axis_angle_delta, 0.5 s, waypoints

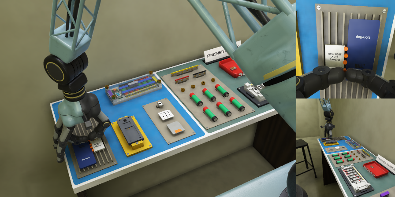R 639 247 26, 1 0 -100, 0 100 0, 0, tips 0 -14 158, 30 94 176, 0 9 160, -30 94 176. Base. Camera -24 287 670, 73 -28 -62, -40 -91 -7

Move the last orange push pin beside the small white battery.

position: 0.0 0.0 -0.7; rotation: -0.97 -0.22 0.09 0.3; gripper: 0.0; thumb: 0.0 0.5 -0.4; index: 0.0 0.0 0.0; middle: 0.0 -0.8 -0.5; ring: 0.0 0.0 0.0
base: 0.0 0.0 0.0
